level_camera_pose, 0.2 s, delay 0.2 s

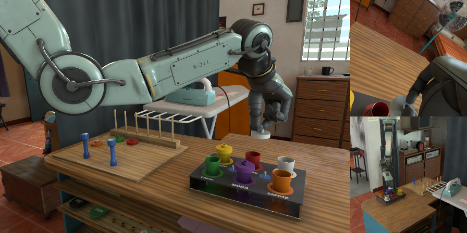R 231 189 613, 1 100 3, 74 -3 67, 2, tips 22 39 129, 25 67 131, 8 53 76, -14 50 67. Base. Camera 349, 0 23 97, 100 1 0
R558547403501600503574497567002t500500500i500500500m500500500r500500500 B500500500

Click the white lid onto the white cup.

R574553398503600501585497553000t501505498i501495498
